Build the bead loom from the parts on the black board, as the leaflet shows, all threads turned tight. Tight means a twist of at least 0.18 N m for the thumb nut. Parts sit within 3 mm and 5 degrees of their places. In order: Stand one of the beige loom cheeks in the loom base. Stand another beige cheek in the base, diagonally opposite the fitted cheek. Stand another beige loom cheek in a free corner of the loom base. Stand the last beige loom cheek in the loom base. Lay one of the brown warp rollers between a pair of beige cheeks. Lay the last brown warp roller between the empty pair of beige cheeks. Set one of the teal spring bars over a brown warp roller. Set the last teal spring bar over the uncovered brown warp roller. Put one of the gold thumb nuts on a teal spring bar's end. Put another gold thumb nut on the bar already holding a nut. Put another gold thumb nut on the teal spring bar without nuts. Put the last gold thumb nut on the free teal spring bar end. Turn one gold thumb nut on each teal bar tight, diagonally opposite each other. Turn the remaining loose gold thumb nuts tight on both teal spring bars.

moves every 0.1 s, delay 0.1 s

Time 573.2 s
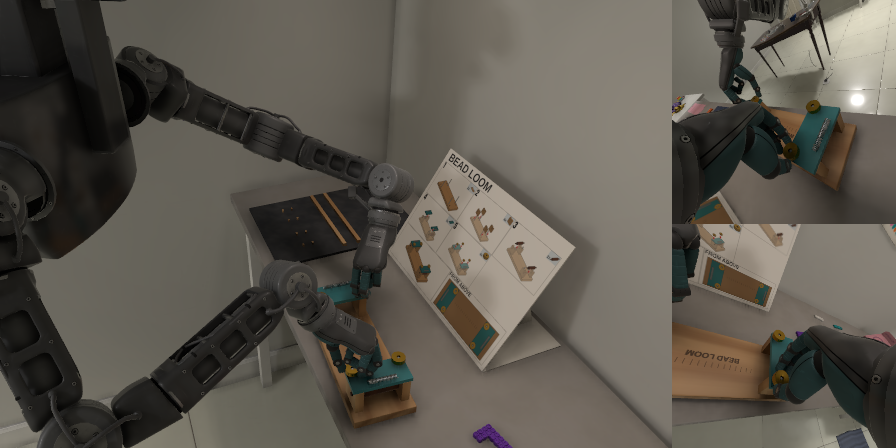C534 R508692422500600500600500491018t514528624i524561625m506562626r490543555e417662363 L516691476500600500533500594017t510468623i524433625m506441623r490457556e461645556

Lt503509501m500490502r500501505
Lt503506501i500498500m500492502r500501506
Lr500501506
Lr500501505
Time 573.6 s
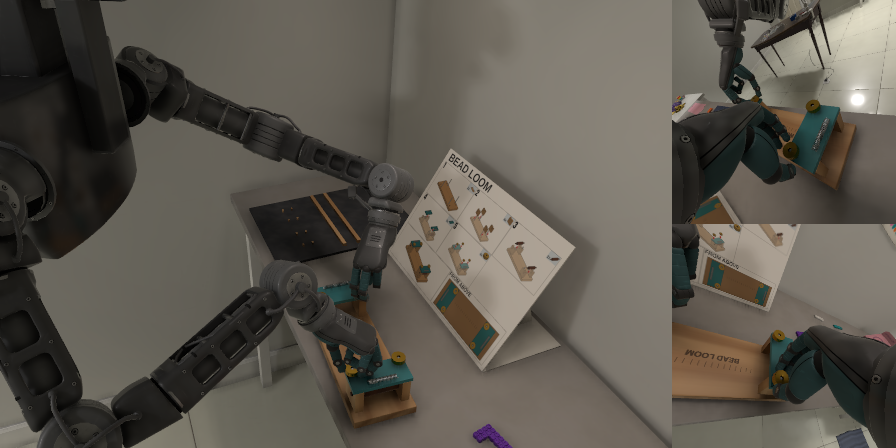C534 R508692422500600500600500491019t515528624i524561625m506562626r490543555e417662363 L516691476500600500533500594035t514478624i524427625m506429625r490459563e461645556

Lt501500500m500499500
L501500499500497500500
L501500499500493500500
L501500500500489500500
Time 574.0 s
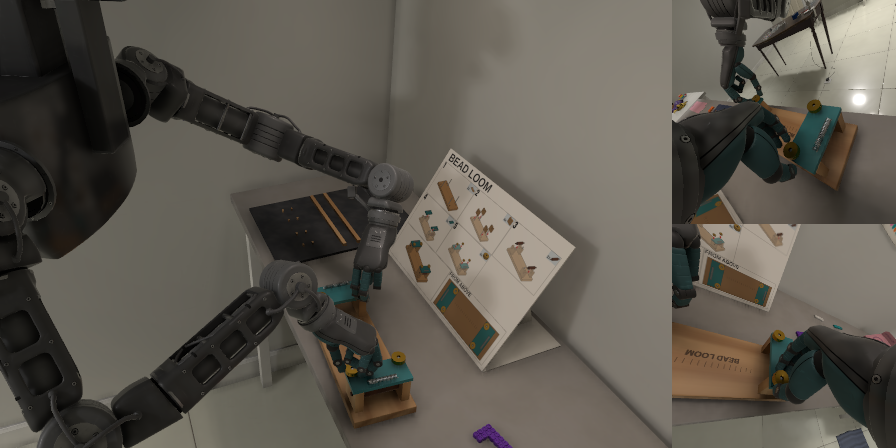C534 R508692422500600500600500491019t515528624i524561625m506562626r490543555e417662363 L516691476500600500530500595035t515478624i524428625m506428625r490460566e460645556

L501500500500486500500
L502500500500487499500
L501500499500490500500
L501499499500494500500
